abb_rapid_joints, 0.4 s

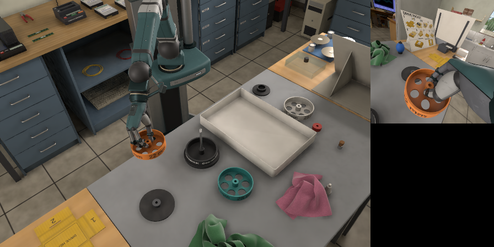R joints 37 20 92 21 35, 599 -363 136, 40 13 -91, 44 -90 6, 14, tips 15 31 124, 21 61 125, 4 59 125. Torso joints 468. Base. Camera 1303 -552 930, -63 31 -71, 49 87 -7
MoveAbsJ [36.7,19.6,92.1,21.5,34.8], vmax, fine, tool0;
g_MoveTo 14.1;
Set_thumb [15.1,31.0,124.1];
Set_index [20.9,61.4,125.1];
Set_middle [4.2,58.9,125.1];
Set_torso [467.8];
Set_base [0.0,0.0,0.0];

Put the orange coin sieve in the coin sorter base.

MoveAbsJ [30.7,14.6,92.7,26.1,34.8], vmax, fine, tool0;
g_MoveTo 0.3;
Set_thumb [16.0,42.9,121.2];
Set_index [20.6,54.1,123.1];
Set_middle [3.9,53.9,123.1];
